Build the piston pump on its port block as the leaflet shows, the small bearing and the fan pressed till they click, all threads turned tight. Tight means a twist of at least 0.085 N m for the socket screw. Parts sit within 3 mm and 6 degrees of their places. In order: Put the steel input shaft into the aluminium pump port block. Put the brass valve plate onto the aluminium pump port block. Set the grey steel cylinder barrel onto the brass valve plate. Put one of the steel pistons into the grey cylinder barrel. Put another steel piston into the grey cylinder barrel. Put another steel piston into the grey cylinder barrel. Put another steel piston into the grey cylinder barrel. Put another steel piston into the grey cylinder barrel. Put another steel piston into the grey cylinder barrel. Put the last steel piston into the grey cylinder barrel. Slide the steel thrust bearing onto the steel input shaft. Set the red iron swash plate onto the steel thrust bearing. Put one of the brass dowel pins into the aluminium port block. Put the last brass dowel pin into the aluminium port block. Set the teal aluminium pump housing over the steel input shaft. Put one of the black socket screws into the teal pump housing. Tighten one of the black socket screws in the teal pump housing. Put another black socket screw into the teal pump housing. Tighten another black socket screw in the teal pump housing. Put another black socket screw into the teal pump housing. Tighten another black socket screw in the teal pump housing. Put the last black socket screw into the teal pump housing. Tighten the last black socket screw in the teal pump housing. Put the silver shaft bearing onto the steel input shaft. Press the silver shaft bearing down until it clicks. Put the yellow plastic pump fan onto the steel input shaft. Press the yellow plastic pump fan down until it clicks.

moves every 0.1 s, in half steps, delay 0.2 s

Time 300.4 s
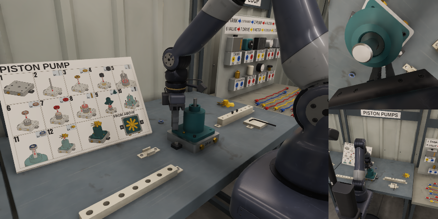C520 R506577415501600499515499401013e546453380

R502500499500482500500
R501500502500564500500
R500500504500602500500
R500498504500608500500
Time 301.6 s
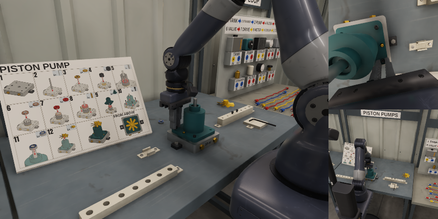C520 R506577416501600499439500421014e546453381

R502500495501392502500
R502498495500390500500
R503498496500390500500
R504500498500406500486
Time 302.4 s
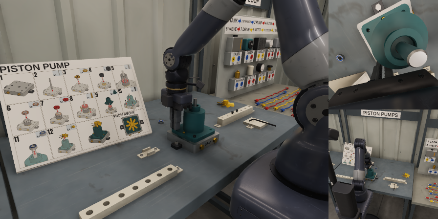C520 R506577415500600499540499409009e546453380

R502498504500610500500
R502498504500610500500
R504498503500608500500
R504498503500604500500
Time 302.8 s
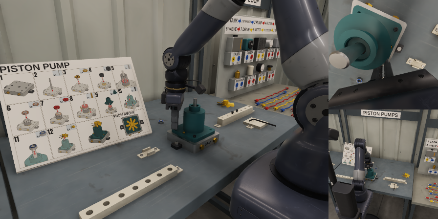C520 R506577416500600499461499408008e546453380

R504498503500566500500
hold
hold
R502498499
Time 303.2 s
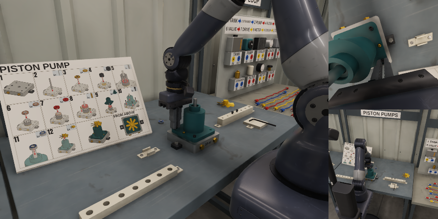C520 R506577416500600499422500437009e546453381

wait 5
R502498499500456500510
R501498497500410500505
R500498496500392500500
R500498496500392500500
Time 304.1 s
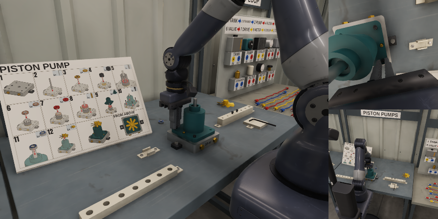C520 R506577416500600499438499421016e546453381

R502500495500390500500
R503500496501390502500
R503498496501392502500
R503498496500408500486
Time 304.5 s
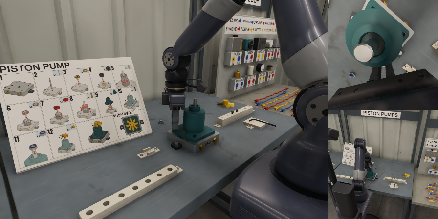C520 R506577415501600499516499401014e546453380

R502500499500484500500
R501500502500564500500
R502500504500602500500
R502500504500610500500
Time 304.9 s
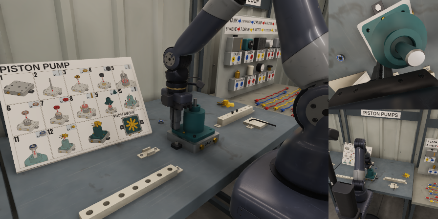C520 R506577415500600499549499413008e547452380

R502500504500610500500
R502500504500610500500
R504500504500610500500
R504500503500594500510
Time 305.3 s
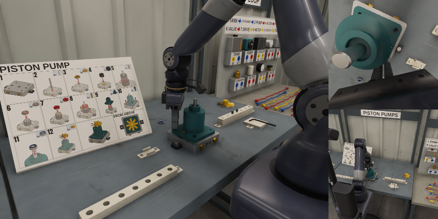C520 R506577416501600499470499405008e546453380

R503500501500518500506
R500500500500438500500
R498498496501400502500
R500498496501390502500
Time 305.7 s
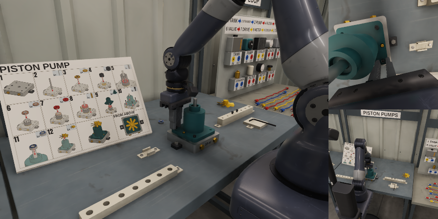C520 R506577416501600499446500416014e546453380

R502500495500392500500
R502500495500392500500
R503498496500392500500
R504498498500398500500
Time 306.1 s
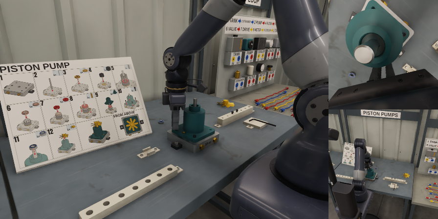C520 R506577415500600499516499401014e546453380

R504500498500436500500
hold
hold
R500498500500500500486
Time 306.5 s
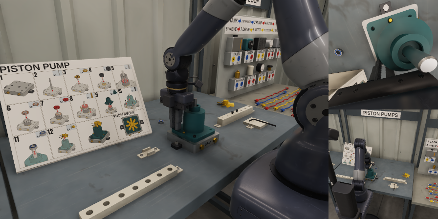C520 R506577415500600499568499426014e547452380

hold
hold
hold
R502500499500508500500
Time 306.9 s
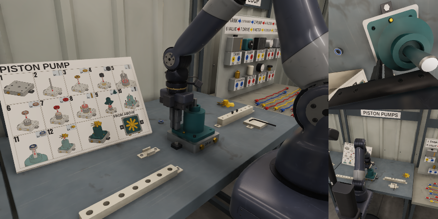C520 R506577415500600499568499426008e547452380

R501500502500546500500
R501500502500586500500
R502500504500604500500
R502500504500610500500
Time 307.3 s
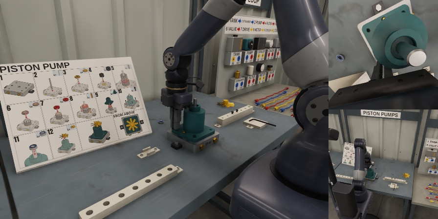C520 R506577415500600499540499409008e546453380

R502500504500610500500
R502500504500608500500
R504500504500608500500
R504500503500600500500
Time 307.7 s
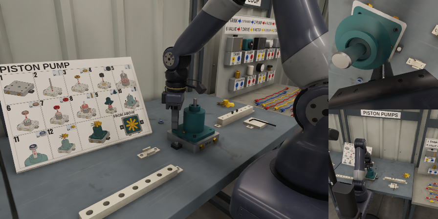C520 R506577416501600499470499405008e546453380

R504500503500566500500
hold
R503500501500506500500
hold
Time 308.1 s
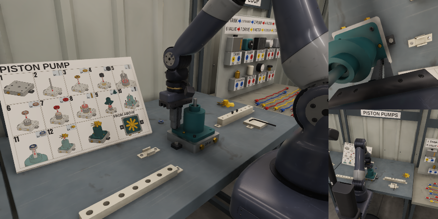C520 R506577416501600499422500437008e547453380

hold
R503500501500500500510
R503500501500500500505
hold
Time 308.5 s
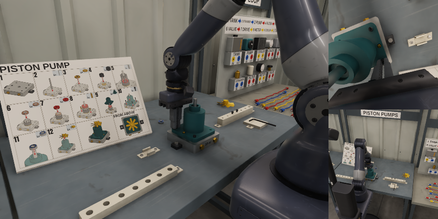C520 R506577416501600499422500438008e546453380

hold
hold
hold
R500494500
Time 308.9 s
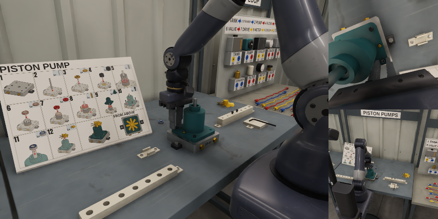C520 R506577416501600499422500438013e546453381

R500476500
R502454499
R502442499
R503438501
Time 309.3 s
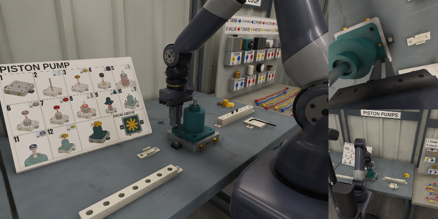C520 R506574416501600499422500438013e548452380

R505436502
R511440508500498500507
R525458528
R543482546
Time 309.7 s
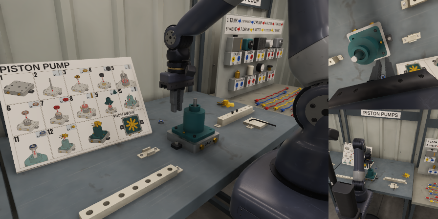C520 R507560417500600499422500438013e554448374

R560500564500498500500
R573510576
R580514585500498500500
R584516588502496499500
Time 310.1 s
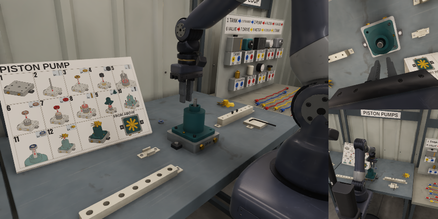C520 R517557428500600499423499436020e559447375

R585516587502496499500
R588516584
R597516575502498499500
R606516561502496499500
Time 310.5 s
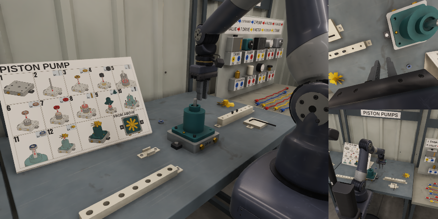C520 R535560447500600499424499435020e563449385

R608514543
R603512527502498499500
R583516515
R561524506500498500500
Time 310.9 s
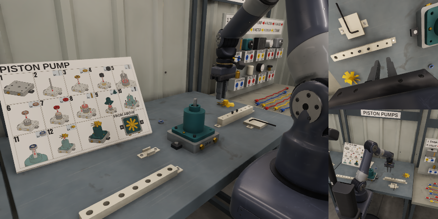C520 R560564459499600499426499433020e572453394

R534536501
R513546498
R504546498
R502536499
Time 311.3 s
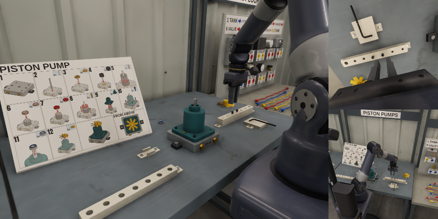C520 R569570460499600499426499432020e575454397

R500530500
R499526498
R499516498
R502504499500500500480
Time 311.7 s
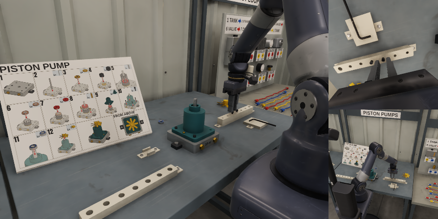C520 R569579460499600499426499432020e575457402

hold
hold
R499500498
hold
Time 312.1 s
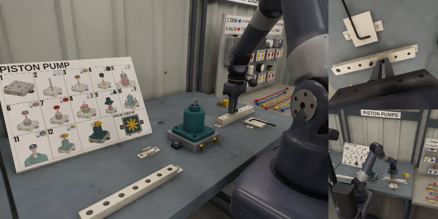C520 R569580460499600499426499432009e575458404

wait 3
R499478498
R499456498
R499444498
R496444496
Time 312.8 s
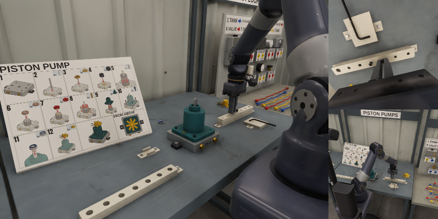C520 R569577460499600499426499432008e575456401

R480456486
R460472473
R440488460
R427502451
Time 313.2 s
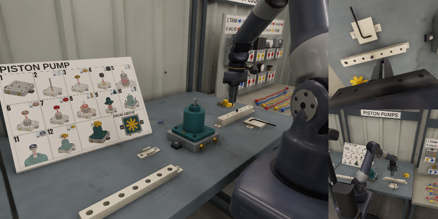C520 R567567459499600499426499432008e575453395

R415510446500500500500
R410512440
R407510439
R407510439
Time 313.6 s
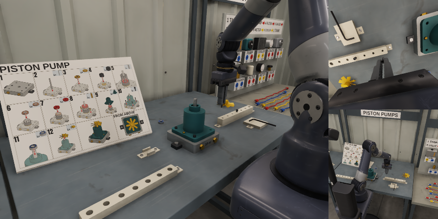C520 R549567447500600499426500432008e567450388

R414510444
R426510449
R443508461
R463504474
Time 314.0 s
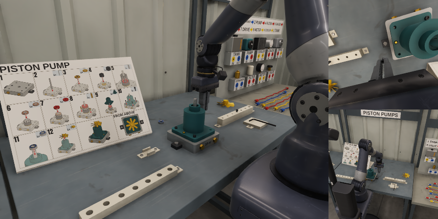C520 R530569435501600499426500432008e559450383

R483502488
R496500496
hold
hold
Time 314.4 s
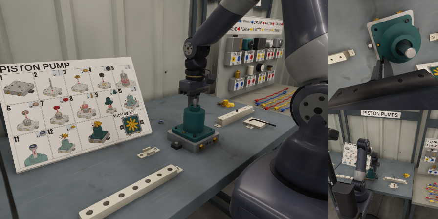C520 R523571430500600499426500432008e557450383

hold
R501510502
R500520500
R500522500
R500518500
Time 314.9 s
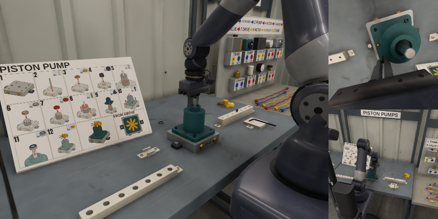C520 R522572430500600499426499432008e556451384

hold
R502502499
hold
hold
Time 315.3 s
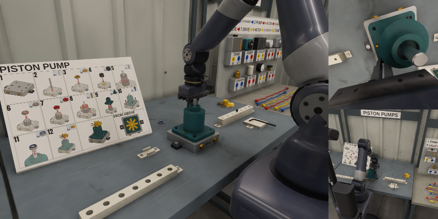C520 R522575430500600499426499432008e555452385

R500506500
R500512500
R500510500
hold
hold
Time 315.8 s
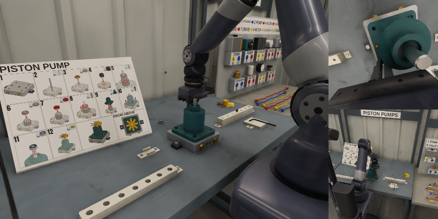C520 R522577430500600499426499432008e554452386

R503500501500546500500
R505500502500592500500
R505500502500606500500
R505500502500606500500
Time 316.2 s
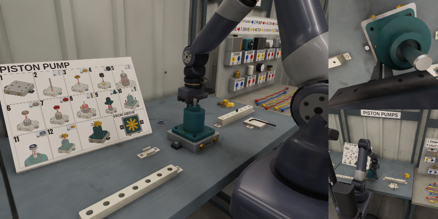C520 R522577430500600499418500443008e554453386

R506500499500608500500
R506500499500608500500
R506500499500608500500
R505500497500594500510
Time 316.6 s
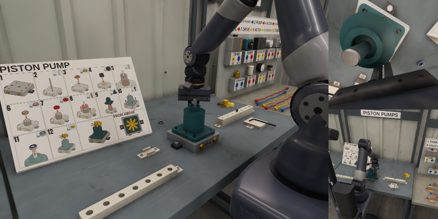C520 R523577430500600499402500520008e554452386

R502500499500518500505
R501500502500436500500
R499500503500398500500
R496500502500392500500
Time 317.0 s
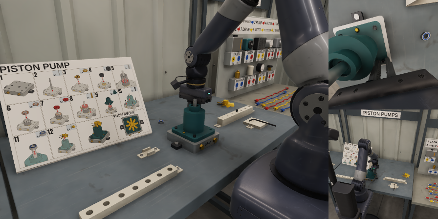C520 R524577430500600499426501567014e555452386

R496498500500392500500
R497498499500390500500
R497498499501390502500
R498500496501406502487
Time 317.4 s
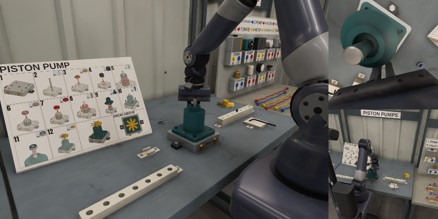C520 R523577430500600499401500485013e554453387

R501500497500482500500
R503500501500564500500
R505500502500602500500
R507498501500610500500
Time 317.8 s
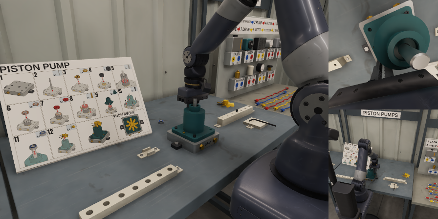C520 R522577430500600499413499451009e554453387

R506498499499610498500
R506498499499608498500
R505498497500608500500
R505498497500594500510
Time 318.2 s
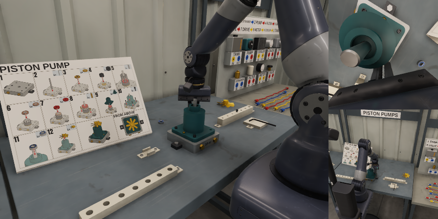C520 R523577430500600499405501531008e554453387

R502498499500518500505
R499498503500434500500
R498500501500398500500
R498500501500392500500
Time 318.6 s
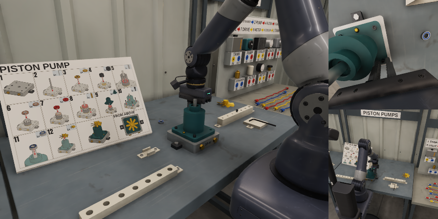C520 R524577430500600499426501568017e554452386

R497500499500390500500
R496500500500390500500
R497500499501390502500
R499498498501406502487
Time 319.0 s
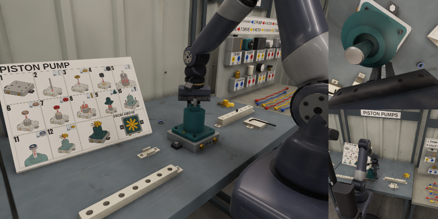C520 R523577430501600499400500495013e554453387

R502498499500482500500
R504498500499564498500
R505498502500602500500
R507498501500608500500
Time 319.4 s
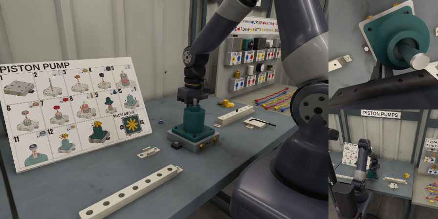C520 R522577430500600499413500452009e554453387

R506498499500610500500
R506498499500608500500
R505498497500608500500
R505498497500594500510
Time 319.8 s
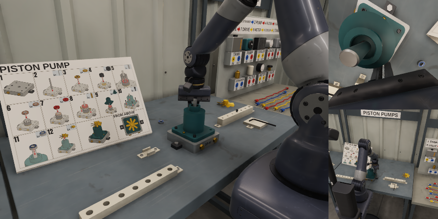C520 R523577430500600499402500521009e554453387

R502498499500518500505
R500498500500436500500
R498500501500398500500
R496500502500390500500
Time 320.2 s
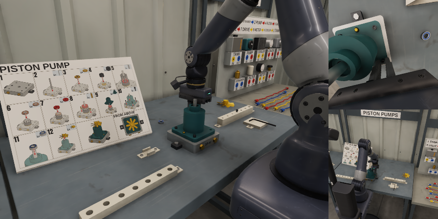C520 R523577430500600499421500562014e554452386

R496500500500392500500
R497498499500392500500
R499498498500392500500
R499500498500406500486
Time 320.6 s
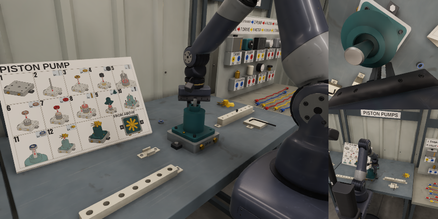C520 R523577430500600499400500495014e554453387

R500500500500482500500
R504500500500564500500
R505500502500602500500
R507500501500608500500
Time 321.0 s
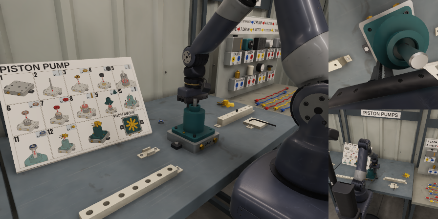C520 R522577430500600499416500445008e554453387

R506500499500608500500
R506500499500608500500
R505500497500606500500
R505500497500594500510
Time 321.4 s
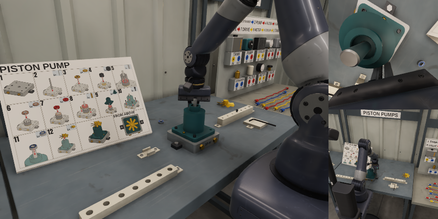C520 R523577430500600499402500521008e554453387

R502500499500518500505
R499498503500436500500
R498498501500398500500
R498500501500392500500
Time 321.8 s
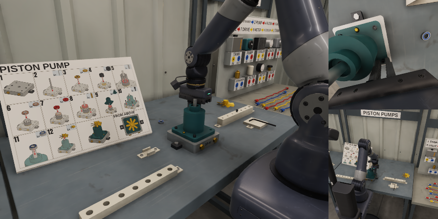C520 R524577430500600499426500567013e554452386

R497500499500392500500
R496498500500392500500
R497498499500392500500
R499500498500406500487
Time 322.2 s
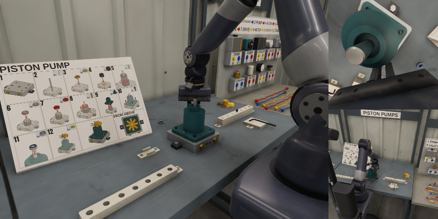C520 R523577430500600499400500495013e554453387

R502500499500482500500
R504500500500564500500
R505500502500602500500
R506500499500608500500
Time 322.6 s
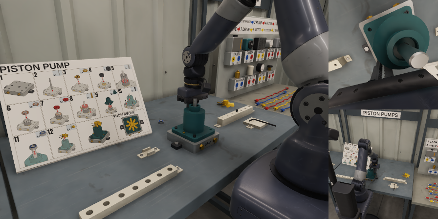C520 R522577430500600499412500452008e554453387

R506500499500608500500
R506500499500608500500
R505498497500608500500
R505498497500600500500
